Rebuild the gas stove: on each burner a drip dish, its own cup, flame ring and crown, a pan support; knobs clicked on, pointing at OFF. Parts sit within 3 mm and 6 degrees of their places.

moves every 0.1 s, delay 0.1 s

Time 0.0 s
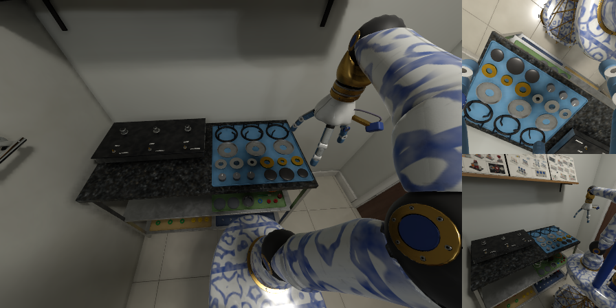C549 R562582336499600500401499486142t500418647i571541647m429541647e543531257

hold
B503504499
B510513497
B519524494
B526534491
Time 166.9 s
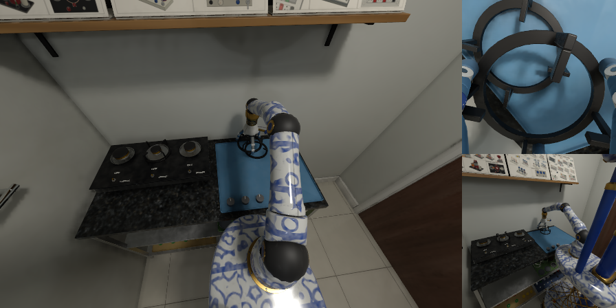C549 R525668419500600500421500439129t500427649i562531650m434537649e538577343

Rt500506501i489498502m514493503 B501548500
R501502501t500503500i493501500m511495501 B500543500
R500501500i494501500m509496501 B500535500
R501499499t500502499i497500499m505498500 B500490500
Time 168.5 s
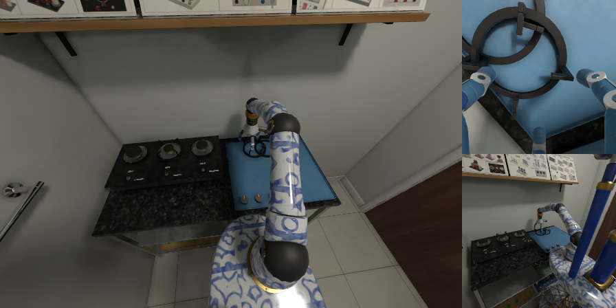C549 R525668419500600500421500438104t500436650i550529651m450529651e538577343

hold
hold
hold
Rt500491497i514508496m486508495
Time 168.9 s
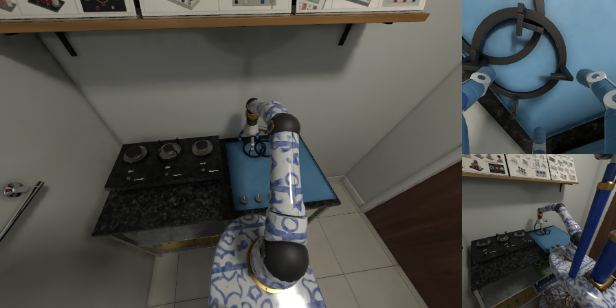C549 R526668419500600500421500439104t500436650i550529651m450529651e538577343

Rt500486497i518510496m482510495
hold
Ri508505498
Rt500499500
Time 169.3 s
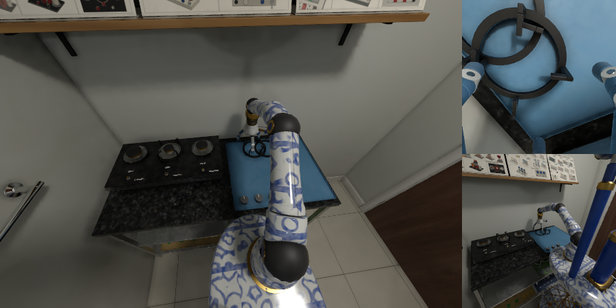C549 R526668419500600500421500439138t500423647i567538647m433539647e538577343

Rt500499500 B499502500
B497510500
B495520500
B494525500
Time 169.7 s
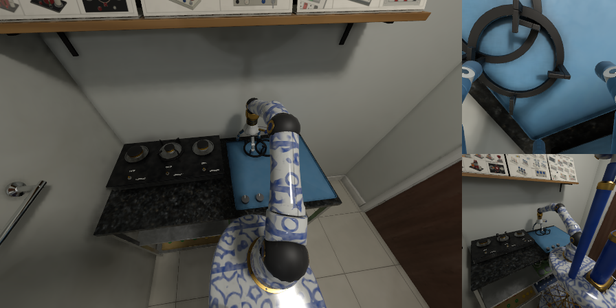C549 R526668419500600500421500439140t500422647i567539647m433539646e538577343

B495521500
B497511500
hold
hold
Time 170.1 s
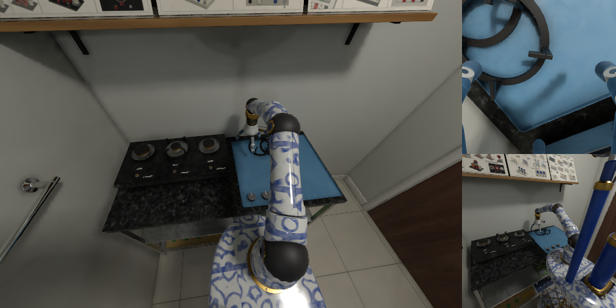C549 R526668419500600500421500439140t500422647i567539647m433539646e538577343

hold
R497491499
R492483499
R477477497
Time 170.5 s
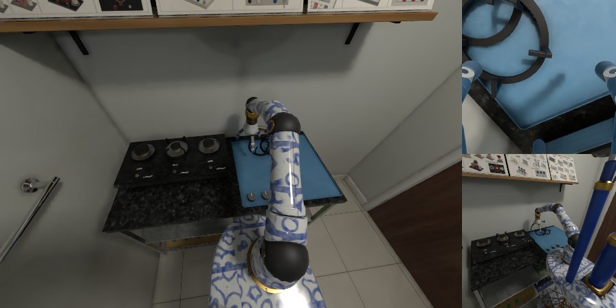C549 R524664419500600500421500439140t500422647i567539647m433539646e537575342

R462476495
R450479493
R442483493500499500500
R438487492
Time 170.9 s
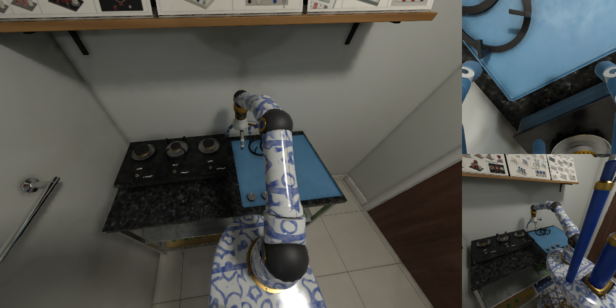C549 R504655416501600500422501438140t500422647i567539647m432539646e527571340

R437491492
R438495492
R441499493
R449506494
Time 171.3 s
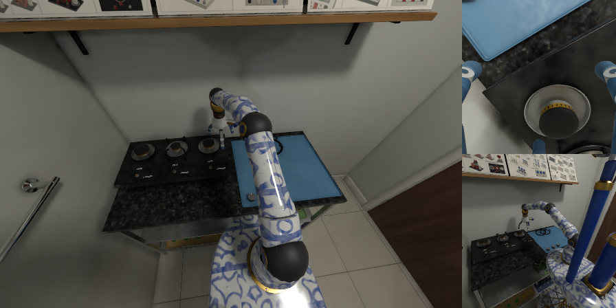C549 R477653412501600500422501438140t500422647i567539647m432539646e513576340

R460512495
R477516497
R491515499501499501500
R499509500
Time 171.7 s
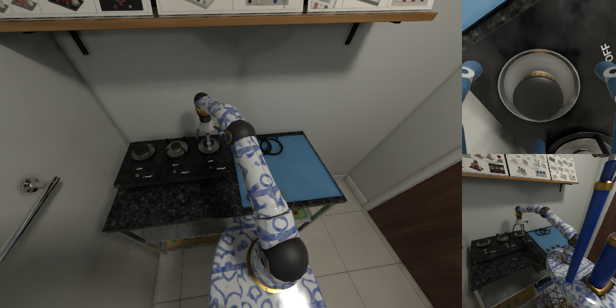C549 R466659411501600500422501437140t500422647i567539647m432539646e506582341

hold
hold
hold
R500495500
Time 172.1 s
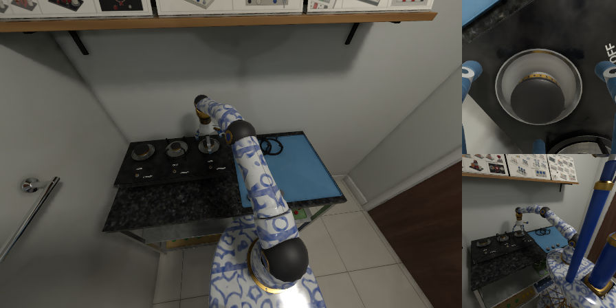C549 R466660411500600500422500437140t500422647i567539647m432539646e506582341

R501491500
R502485500
R505482501500501500500t500498500i503501500m498501500
R516485503500507500500t500492498i507504498m493504498
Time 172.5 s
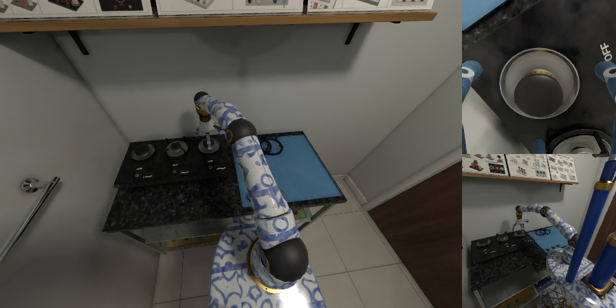C549 R467654411500600500422500438141t500421647i568539647m432539646e507579340

R526491505500513500500t500490496i509505496m491505496
R532496506500521500500
R533499506500527500500m496502498
R533501506500529500500
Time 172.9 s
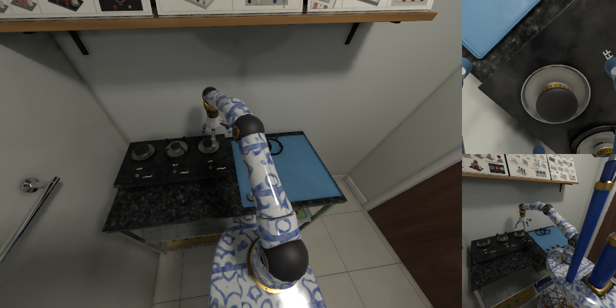C549 R479651413500600500407501463142t500412643i576544643m424544643e513575340

R533503506500530500500
R533503506500530500500
R532504506500530501500
R533505506500530500500
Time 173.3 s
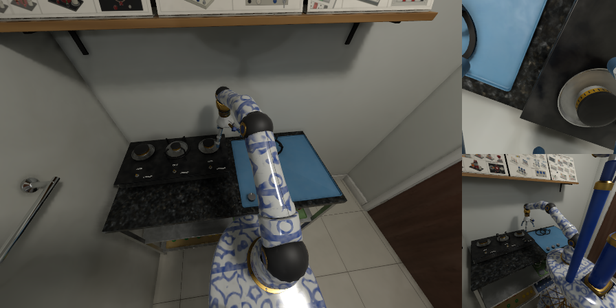C549 R493653416500600500400500508142t500411643i577544643m423544643e519573340

R533505506500529500500
R533505506500529500500
R533504506500530500500
R533505506501530500500
